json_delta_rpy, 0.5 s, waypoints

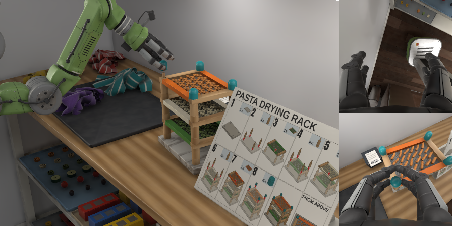R 498 -500 285, 46 -55 -70, -77 -64 0, 0, tips 18 -6 146, 18 7 146, -18 19 146, -18 -18 146. L 246 437 68, 0 0 -100, 0 -100 0, 126, tips 18 74 147, 18 -74 147, -18 -74 147, -18 74 147. Base. Camera -744 -1438 803, 73 55 -41, 58 -81 -5

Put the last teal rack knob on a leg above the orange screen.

{"right": {"position": {"x": -0.2, "y": 0.2, "z": -5.8}, "thumb": {"thumb_x": 0.0, "thumb_y": 2.7, "thumb_z": -1.1}, "index": {"index_x": 0.0, "index_y": -3.6, "index_z": -1.3}, "middle": {"middle_x": 0.0, "middle_y": -5.3, "middle_z": -1.7}, "ring": {"ring_x": 0.0, "ring_y": 5.3, "ring_z": -1.8}}, "left": {"position": {"x": 0.0, "y": 0.1, "z": -0.1}}, "base": {"forward": -0.2, "left": -0.1, "turn_left": 0.0}}
